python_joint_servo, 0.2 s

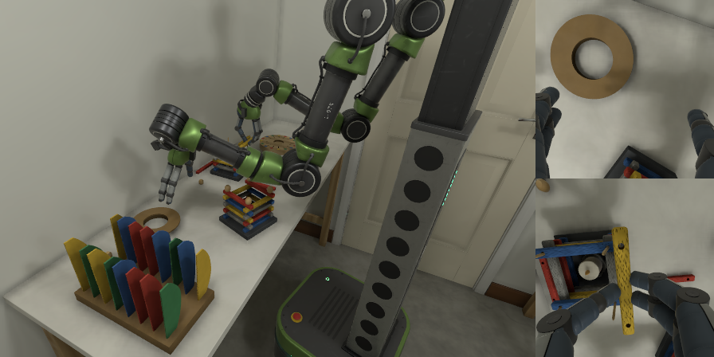R joints -37 13 106 -14 -82 -160, 504 62 930, 0 0 -100, -97 -24 0, 8, tips 0 -12 144, 12 13 146, -12 12 147. L joints 38 6 110 45 -111 91, 463 420 903, 17 6 -98, 40 -91 2, 126, tips 0 75 145, 12 -74 146, -12 -74 147. Torso joints 635. Base. Camera -204 877 1381, 52 -70 -50, -78 -62 5
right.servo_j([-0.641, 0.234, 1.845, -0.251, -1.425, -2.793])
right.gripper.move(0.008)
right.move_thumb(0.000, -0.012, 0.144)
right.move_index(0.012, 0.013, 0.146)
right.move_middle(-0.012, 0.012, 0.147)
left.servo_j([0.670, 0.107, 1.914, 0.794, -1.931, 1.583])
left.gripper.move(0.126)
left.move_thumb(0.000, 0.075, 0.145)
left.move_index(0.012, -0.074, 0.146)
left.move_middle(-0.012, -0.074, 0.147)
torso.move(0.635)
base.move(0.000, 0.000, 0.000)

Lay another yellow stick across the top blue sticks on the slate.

right.servo_j([-0.642, 0.266, 1.792, -0.250, -1.397, -2.795])
right.gripper.move(0.000)
right.move_thumb(0.000, 0.007, 0.135)
right.move_index(0.012, -0.003, 0.139)
right.move_middle(-0.012, -0.004, 0.139)
left.servo_j([0.669, 0.108, 1.913, 0.794, -1.931, 1.582])
left.move_middle(-0.012, -0.074, 0.146)
